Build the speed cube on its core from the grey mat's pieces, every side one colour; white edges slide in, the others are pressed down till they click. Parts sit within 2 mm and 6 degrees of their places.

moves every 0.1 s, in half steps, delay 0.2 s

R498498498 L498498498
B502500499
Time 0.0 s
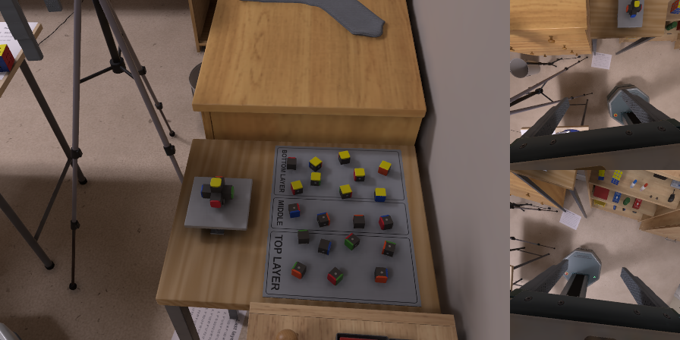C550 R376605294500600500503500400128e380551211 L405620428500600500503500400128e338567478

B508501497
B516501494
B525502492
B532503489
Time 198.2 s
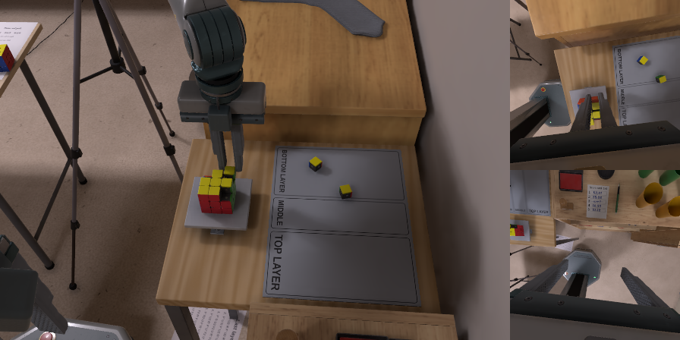C550 R447605276500600500483500401128e434551193 L480667390500600500600500491017e442584465

L496500497500500500510
L498498498500500500507
hold
L498498498
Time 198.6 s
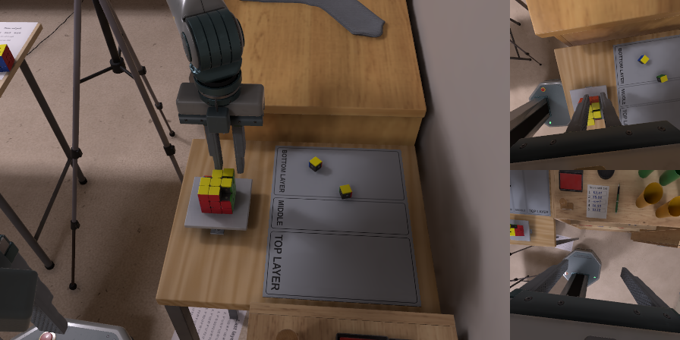C550 R447605276500600500483500401128e434551193 L480667390500600500600500491024e442584465

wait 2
L499498506
L500496514
L500496514
L501496510
hold
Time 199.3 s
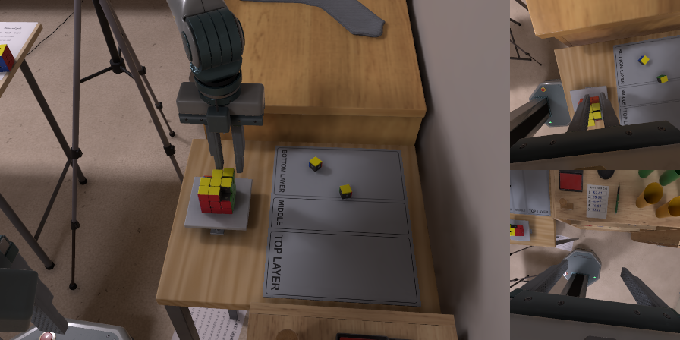C550 R447605276500600500483500401128e434551193 L480667391500600500600500491024e441584465

L502498500
hold
hold
hold
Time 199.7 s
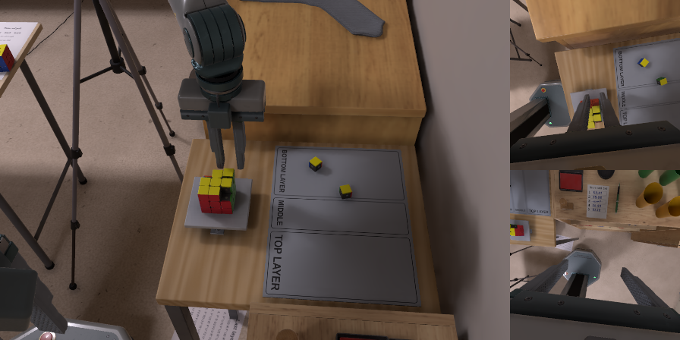C550 R447605276500600500483500401128e434551193 L480667392500600500600500491024e440584466

L498498498500500500476
hold
hold
hold
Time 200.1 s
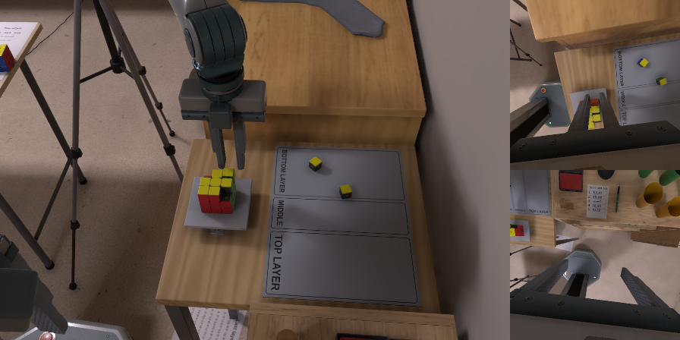C550 R447605276500600500483500401128e434551193 L481667392500600500600500491007e441584466

L498498496
L497498492
L497496490
L497496488
L497498490
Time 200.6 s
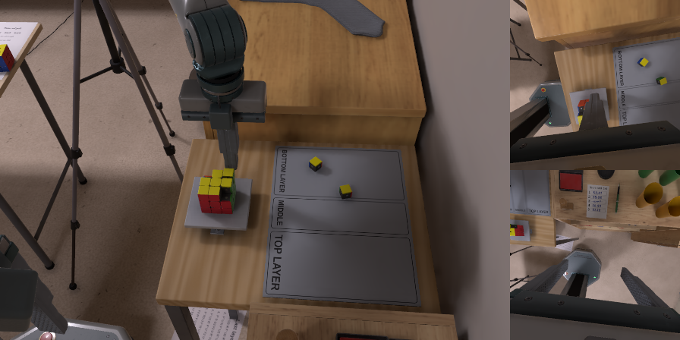C550 R447605276500600500483500401128e434551193 L481667392500600499600500491000e441584466

L497498490
hold
hold
L498494500
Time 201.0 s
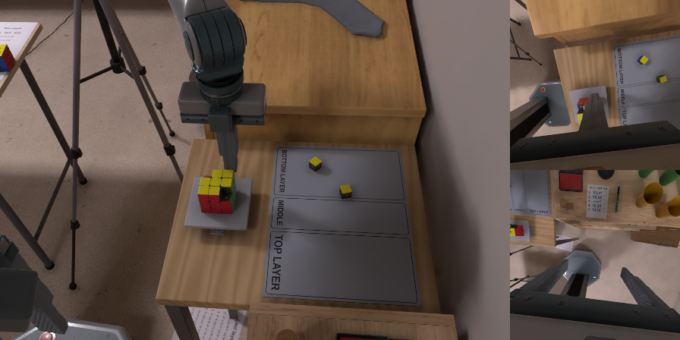C550 R447605276500600500483500401128e434551193 L481667390500600500600500491000e442585465

L498486502
L498480504
L500476502e504484500
L501480494
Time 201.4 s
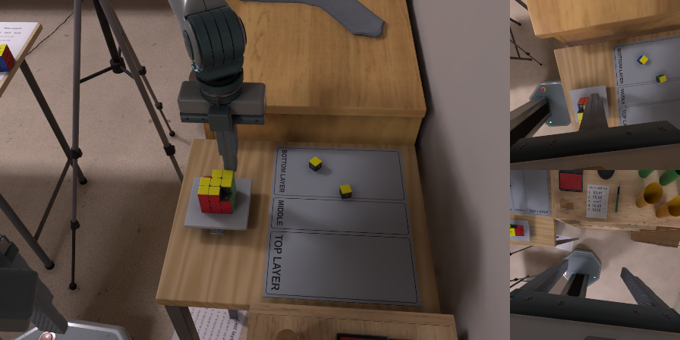C550 R447605276500600500483500401128e434551193 L481666390500600500600500491000e442584465

L500488482
L497496476
L497502478
L496506484
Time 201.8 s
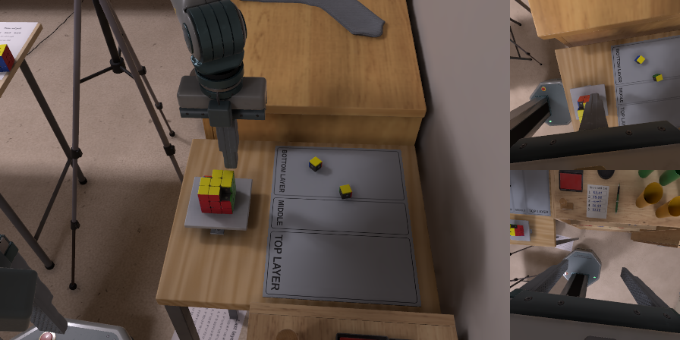C550 R447605276500600500483500401128e434551193 L481664389500600499600500491000e442582465

L497510492
L498510496
L498510498
L498512498
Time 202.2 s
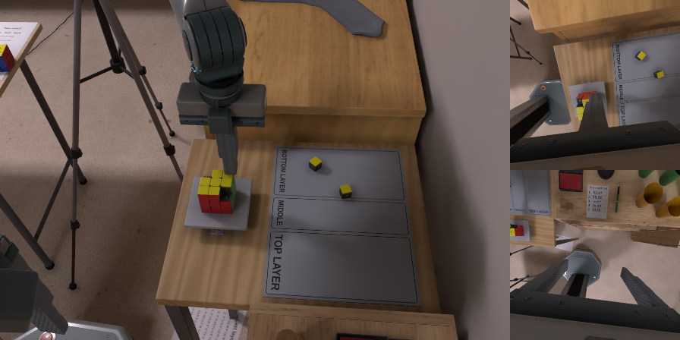C550 R447605276500600500483500401128e434551193 L481665387500600500600500491000e444583463

hold
hold
hold
L500490500
L506472499
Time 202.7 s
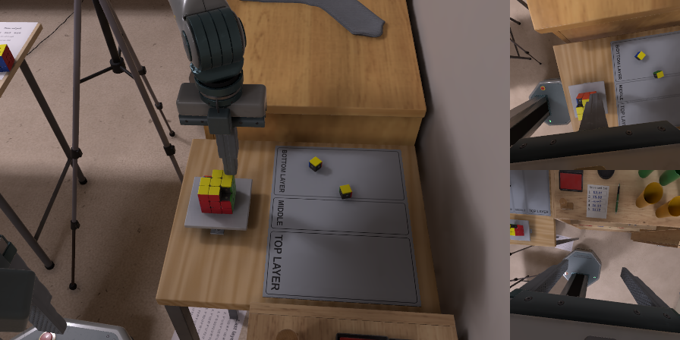C550 R446605276500600500484500401128e434551193 L481665387500600500600500491000e444584463

L528460501500494500500
L555458503500490500526
L596480508502484500500
L630506510500478500500
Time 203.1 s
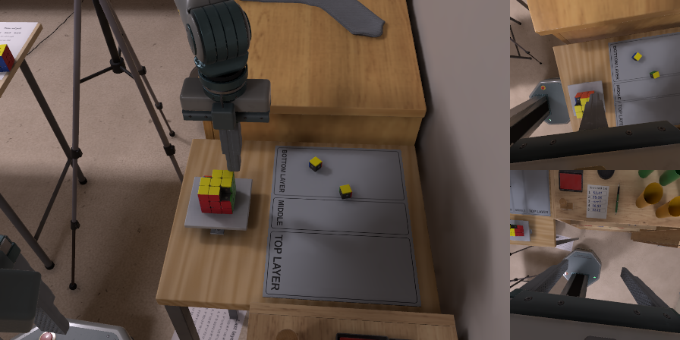C550 R447605276500600500483500401128e434551193 L485661387499600500600500493015e445582462

L661536513500474498500e562514434
L675560513500470498500e567526421
L671572513502472498500
L653574514502474498500
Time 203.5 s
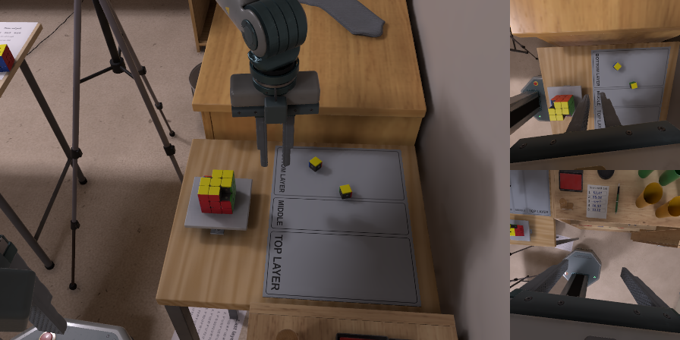C550 R447605276500600500483500401128e434551193 L504663389499600499600501504026e451583457

L618562510502480496500
L582546508502486496500
L545528505502492496500
L521512504
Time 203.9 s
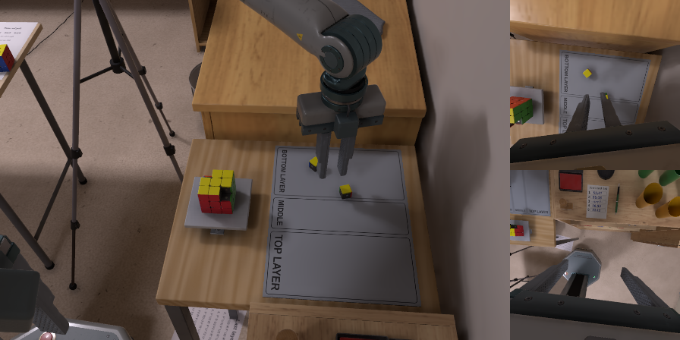C550 R447605276500600500483500401128e434551193 L527674391498600499598502518026e461588444

hold
hold
hold
L498510498
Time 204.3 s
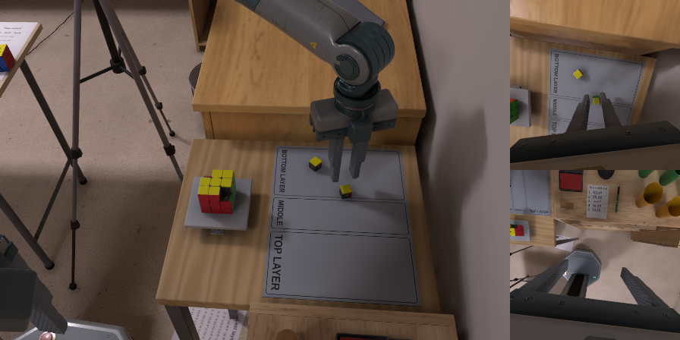C550 R447605276500600500483500401128e434551193 L531676391500600500598500520026e463590440

L498518498
L498528498
L498530500
L498526500
L498520500
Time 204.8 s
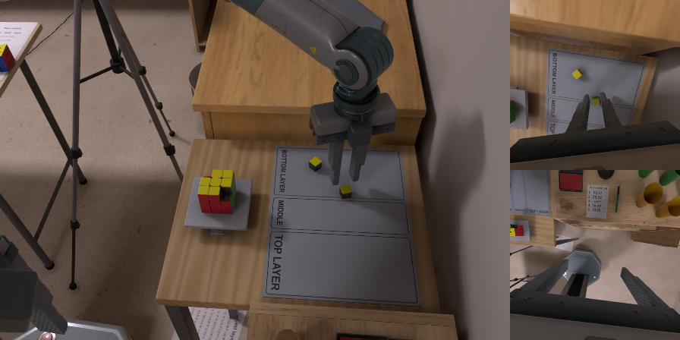C550 R447605276500600500483500401128e434551193 L531679391500600500598500520026e463591439

L498512498
L498506498
hold
hold
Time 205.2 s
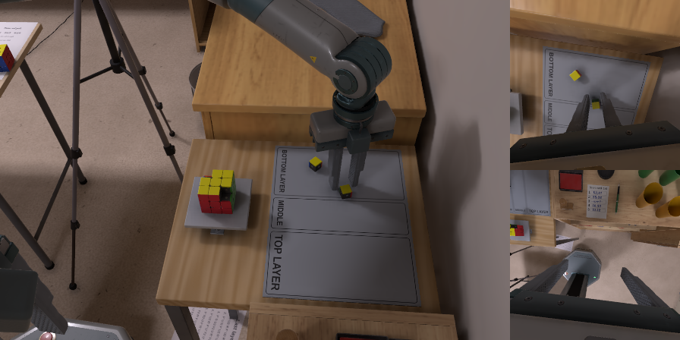C550 R447605276500600500483500401128e434551193 L531683392500600500598500520026e463593438

L498498500500500500486
hold
hold
hold
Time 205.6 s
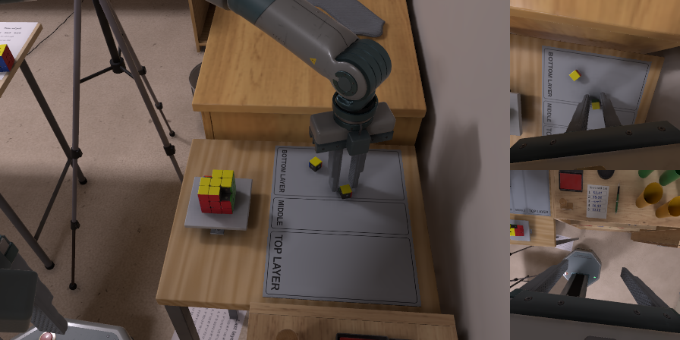C550 R447605276500600500483500401128e434551193 L531683391500600500598500520017e463593438

L498498498500500500492
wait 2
L489482495500508500500
L479464492500520500500
L460432485500542498500
L439404479500566500500
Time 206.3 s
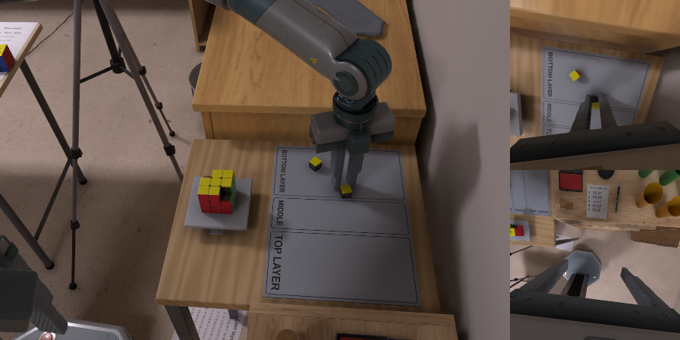C550 R447605276500600500483500401128e434551193 L531683391500600500598500518017e463592439

L420382471500588500500
L405378465500604502500
L399396462500612502500
L395422462500618502500e484458530
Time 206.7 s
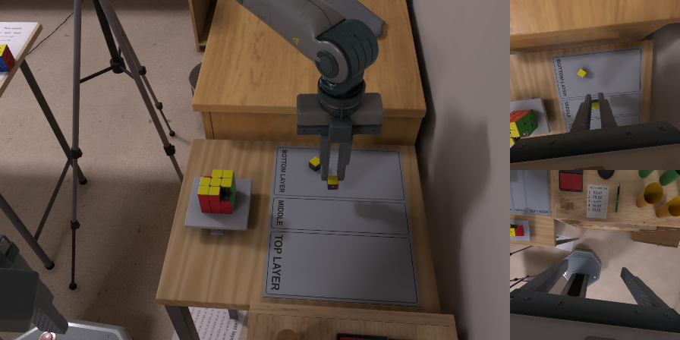C550 R447605276500600500483500401128e434551193 L524671389501600500599499490017e460587445

L393454463500618502500
L392476461500620502500
L392490461500618502500
L394496460500616502500
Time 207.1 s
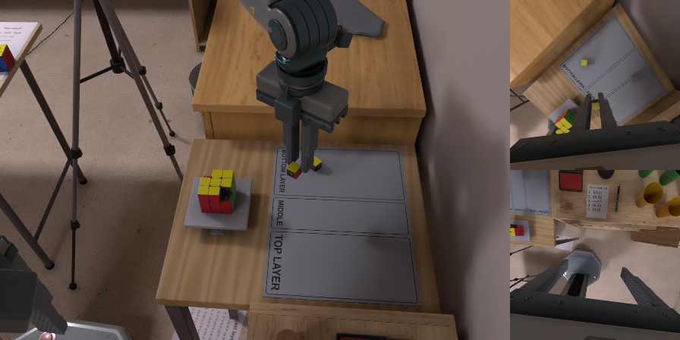C550 R447605276500600500483500401128e434551193 L508657383501600500575499434017e457580451

L405498465500606502500
L420502471500590502500
L441518479500564502500
L462534486500540502500
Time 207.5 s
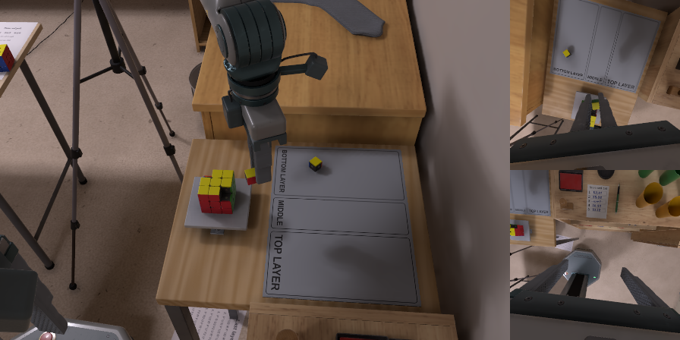C550 R447605276500600500483500401128e434551193 L491656376501600500515500401017e455580453

L479546492500522500500
L490546497500510500500e502516496
L494532499
L498516498
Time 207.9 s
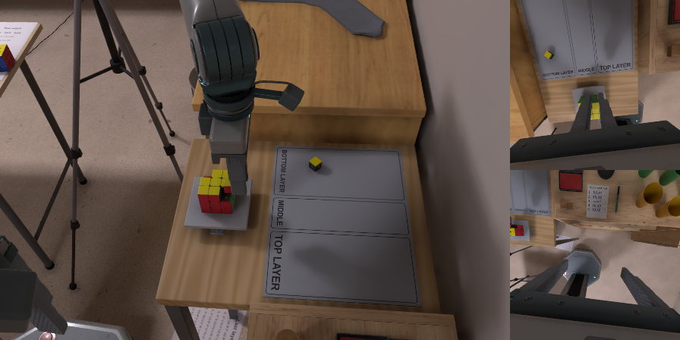C550 R447605276500600500483500401128e434551193 L485660374500600500493500400017e455582453

hold
hold
hold
L496504500
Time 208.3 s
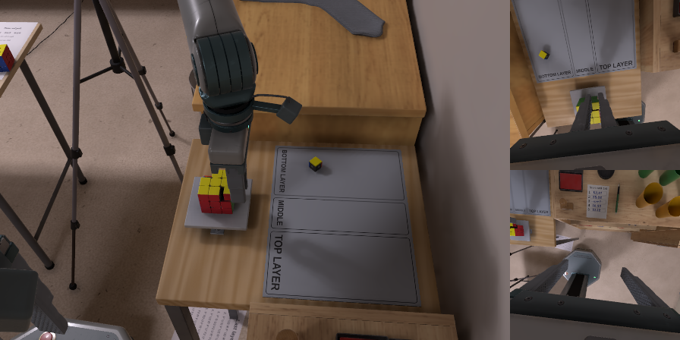C550 R447605276500600500483500401128e434551193 L485665374500600500491500400017e455583452

L496510502
L495512505
L495510507
L495506505
L495504505
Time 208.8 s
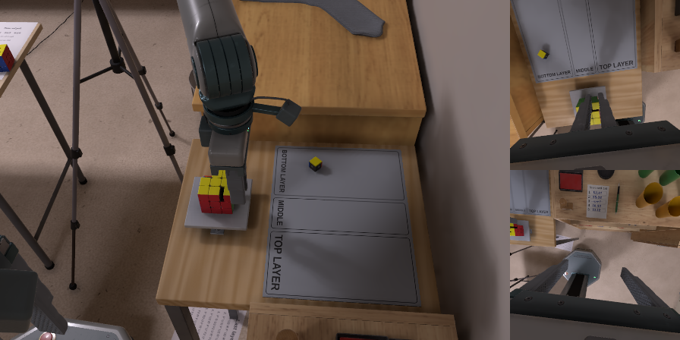C550 R447605276500600500483500401128e434551193 L484666374500600500491500400017e455584453

L494502503
L496500500500500500510
L496498498500500500507
hold
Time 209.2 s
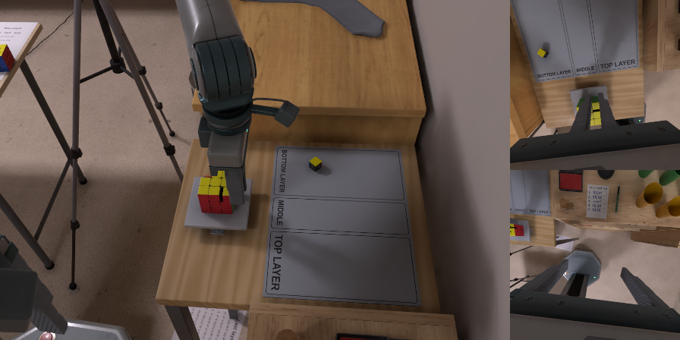C550 R447605276500600500483500401128e434551193 L484667375500600500491500400017e454584453

hold
hold
L498498500
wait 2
L506498499
L512496497
L514496496
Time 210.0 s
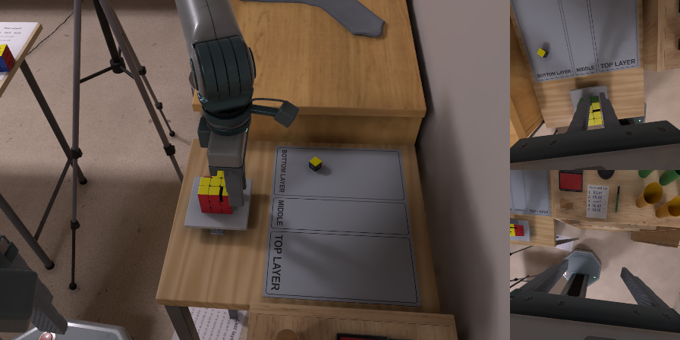C550 R447605276500600500483500401128e434551193 L484667375500600500491500400024e454584453

L507496495
L502498496
hold
L498498496500500498476
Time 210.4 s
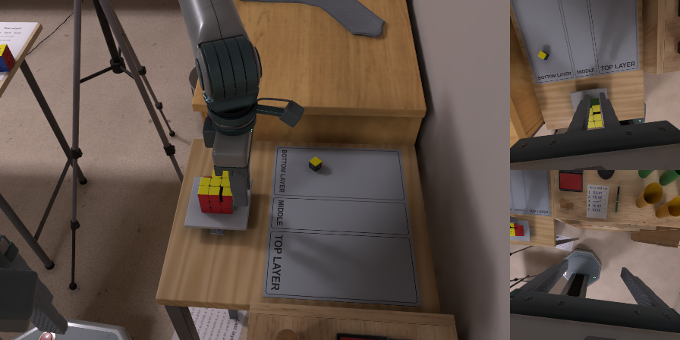C550 R447605276500600500483500401128e434551193 L486667375499600500491500400024e455584452

hold
hold
hold
hold
